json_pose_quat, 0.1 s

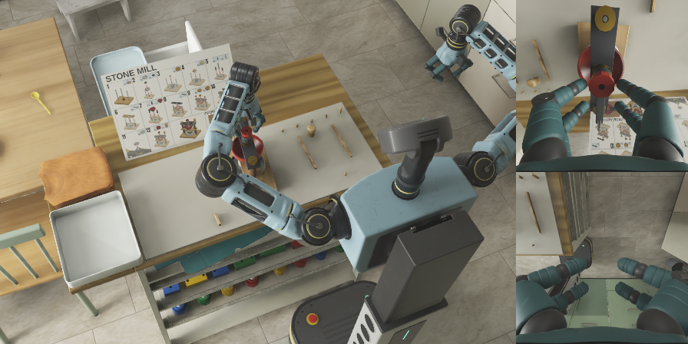R 408 -358 298, 0 0 -100, 1 -100 0, 34, tips 19 -25 109, 19 25 110, -19 25 109, -19 -26 110. L 502 255 228, 0 0 -100, 8 100 0, 39, tips 18 27 131, 19 -28 131, -19 -27 131, -19 27 131. Base. Camera -533 636 1649, 51 -21 -83, -37 -93 1
{"right": {"position": [0.408, -0.358, 0.298], "rotation": [0.001, -1.000, -0.005, -0.001], "gripper": 0.034, "thumb": [0.019, -0.025, 0.109], "index": [0.019, 0.025, 0.110], "middle": [-0.019, 0.025, 0.109], "ring": [-0.019, -0.026, 0.110]}, "left": {"position": [0.502, 0.255, 0.228], "rotation": [0.001, -0.042, -0.999, -0.002], "gripper": 0.039, "thumb": [0.018, 0.027, 0.131], "index": [0.019, -0.028, 0.131], "middle": [-0.019, -0.027, 0.131], "ring": [-0.019, 0.027, 0.131]}, "base": [0.000, 0.000, 0.000]}

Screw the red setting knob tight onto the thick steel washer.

{"right": {"thumb": [0.019, -0.027, 0.110], "index": [0.019, 0.025, 0.109]}, "left": {"position": [0.500, 0.264, 0.228], "rotation": [-0.003, 0.222, -0.975, -0.002], "gripper": 0.029, "thumb": [0.018, 0.022, 0.131], "index": [0.019, -0.023, 0.131], "middle": [-0.019, -0.022, 0.131], "ring": [-0.019, 0.022, 0.131]}}
